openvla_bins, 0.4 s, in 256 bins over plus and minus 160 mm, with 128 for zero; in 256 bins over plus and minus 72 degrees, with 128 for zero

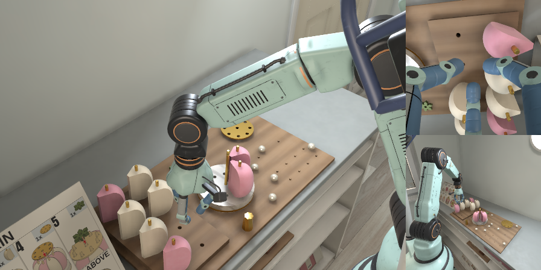R -28 164 1028, -1 76 65, -98 12 -17, 27, tips 0 -21 147, 19 11 146, -18 11 146. Base. Camera 970, 2 -76 -65

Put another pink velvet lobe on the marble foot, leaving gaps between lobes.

105 155 106 129 122 123 49 128 128 128 128 128 128 128 128 128 128 128 128
